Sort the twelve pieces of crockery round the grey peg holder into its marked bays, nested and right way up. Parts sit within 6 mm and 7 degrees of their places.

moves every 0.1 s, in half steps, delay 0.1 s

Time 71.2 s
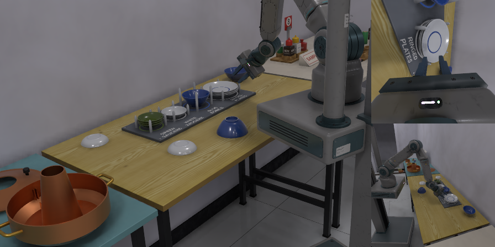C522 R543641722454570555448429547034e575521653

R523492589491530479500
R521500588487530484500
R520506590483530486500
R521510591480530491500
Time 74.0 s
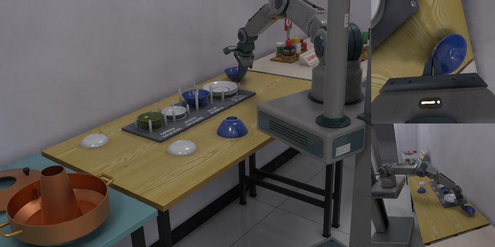C522 R550657773487590541473457586004e589564677

R501468498
R500448500
R500442500
R500456500
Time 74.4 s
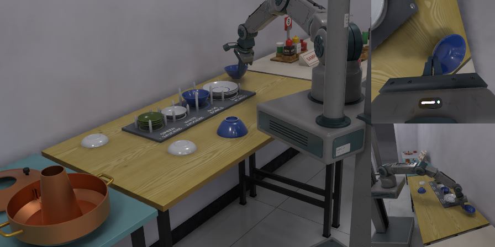C522 R550650772487591540473458587003e589558676

hold
R500494500
hold
hold
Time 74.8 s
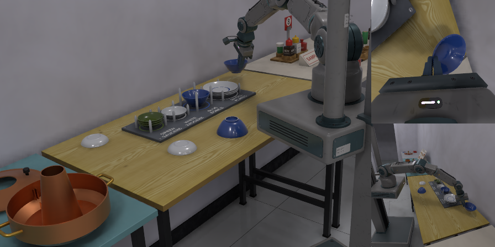C522 R550646772487591540473458587003e590557675

R495482489503498500500
R486466475500494500500
R469456446500490500500
R457460423498486499500
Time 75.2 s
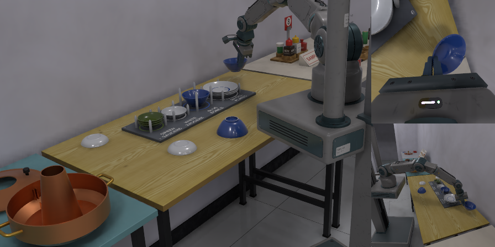C522 R548642769486591540470458586003e590548673

R448466407498482499500
R444474402498482499500
R444482402497482498500
R444482402497482498500
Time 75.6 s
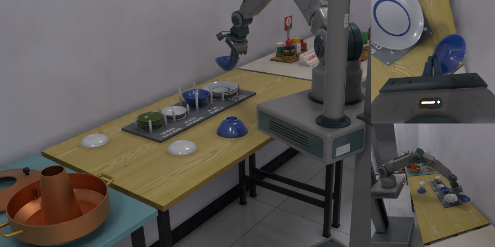C522 R538636749483591537460459582003e587532665

R444484399498480499500
R444484399497480500500
R444486399496482499500
R444486402497482498500
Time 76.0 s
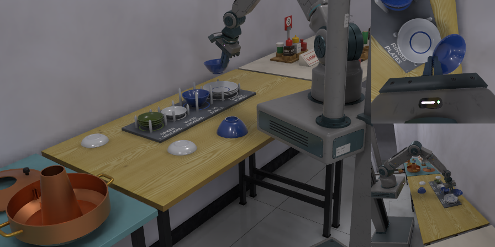C522 R526632728479592532448461576003e582522657

R446486400498480499500
R446484400498480499500
R446484400498482499500
R446488403498482499500
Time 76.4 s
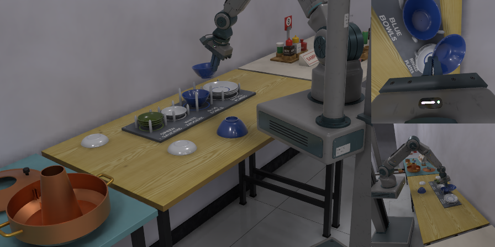C522 R515629707476593528438463569003e577515648

R454510419498484499500
R468536441498488499500
R483558468
R495566489
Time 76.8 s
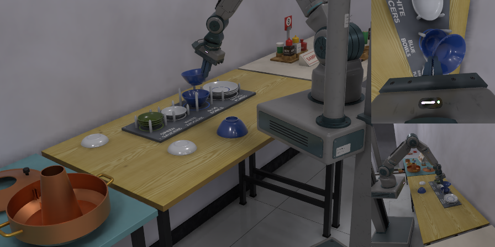C522 R506634692474593524430464562003e569515644

R501562498
R502552501
R500538500
R500526500
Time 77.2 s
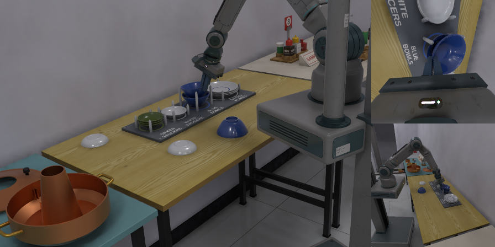C522 R506646691474594524431465563003e563521647

R500512500
hold
hold
R500498500
hold
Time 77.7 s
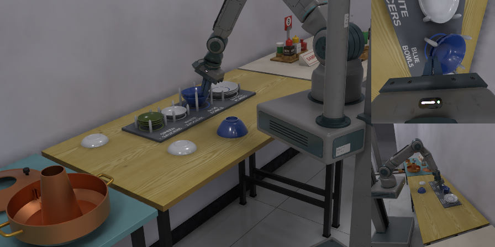C522 R506649691474593524431465563003e562522647

R500500500500500500510
hold
hold
hold
hold
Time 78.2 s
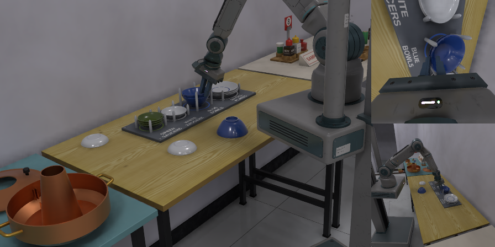C522 R506649691474594524430465563013e562522647

hold
hold
R505482496
R507464490
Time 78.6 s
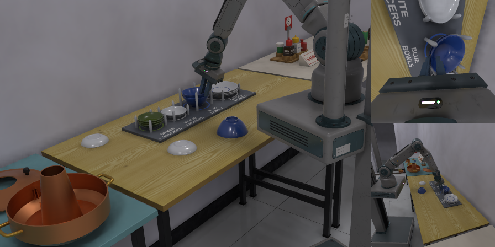C522 R506649691474594524430465563013e562521647

R505442476501498496500
R499436460501496488540
R487456432502492477540
R480486410503490468540
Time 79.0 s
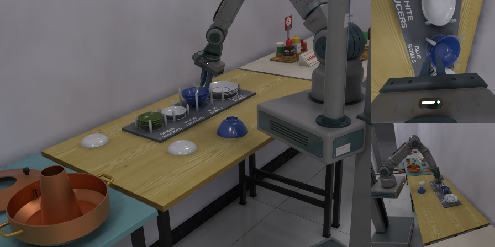C522 R506637685479595525428468561039e563513638

R476506399504490463513
R476514399507490463500
R479520405509490463500
R477522408513488465500
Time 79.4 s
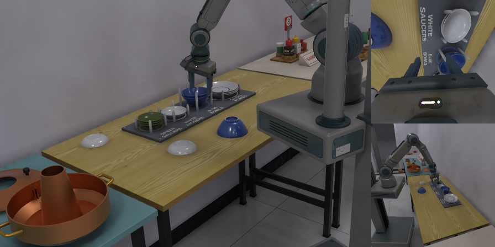C522 R502638665502596527417486554066e548514624

R477520411516488467500
R478520413520488468500
R478518416522488472500
R479518419526488474500
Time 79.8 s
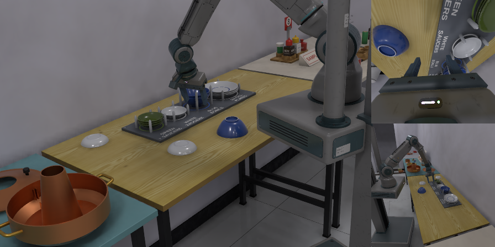C522 R497642646521589540411500546066e534520609

R478516423529486476500
R477518425531486480500
R478518428532486483500
R478516428532486486500
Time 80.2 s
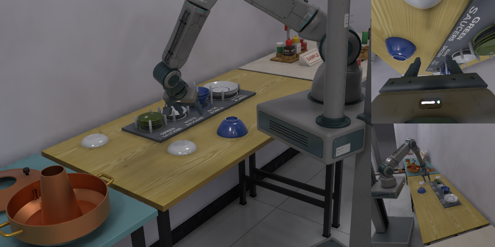C522 R492646630529574560408506538066e522531591

R476518429534486490500
R477520432535486493500
R479524433535486495500
R476528437534486497500
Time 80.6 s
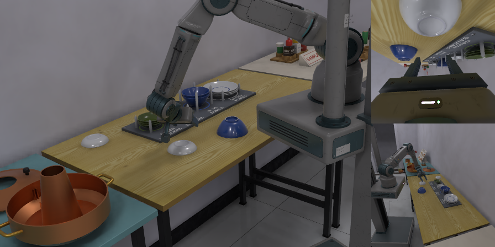C522 R487650616527555579405504529066e516545572

R481530447530488499500
R486530461523490499500
R492518480513494499500
R497508493
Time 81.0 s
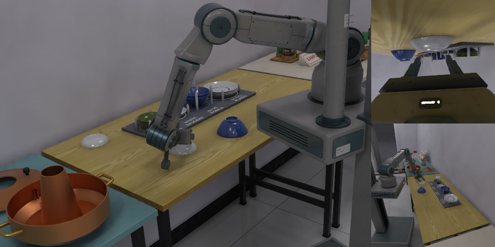C522 R483656605520538590402500522066e514558560

hold
R502500501
hold
hold
R500502503
